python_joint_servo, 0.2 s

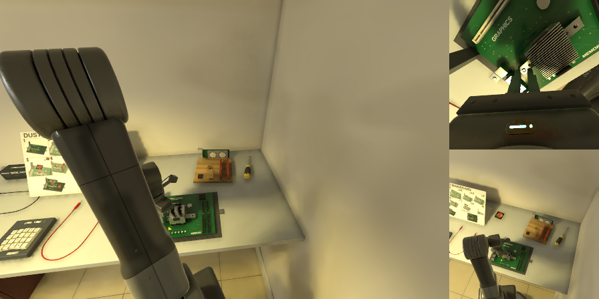R joints -8 25 117 0 37 -113, 384 -22 42, 0 0 -100, -86 -51 0, 13. Torso joints 432. Base. Camera -92 -42 651, 72 -39 -57, -48 -88 0
arm.servo_j([-0.132, 0.443, 2.046, 0.004, 0.652, -1.973])
arm.gripper.move(0.013)
torso.move(0.432)
base.move(0.000, 0.000, 0.000)

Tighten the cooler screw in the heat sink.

arm.servo_j([-0.127, 0.442, 2.049, 0.004, 0.650, -2.179])
arm.gripper.move(0.007)
